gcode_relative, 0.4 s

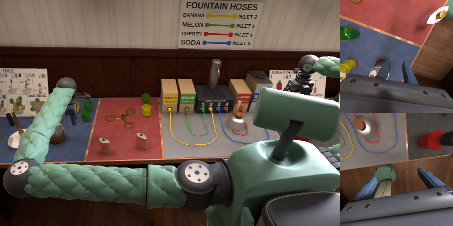R 509 -388 338, 0 0 -100, 0 -100 0, 110. L 673 720 178, 1 1 -100, -100 -3 -1, 34. Base. Camera -377 442 1020, 77 -17 -61, -17 -98 5

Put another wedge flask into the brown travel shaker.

T1 G91 G1 X0.3 Y0.0 Z-0.1
T2 G91 G1 X-54.0 Y-91.2 Z-0.2
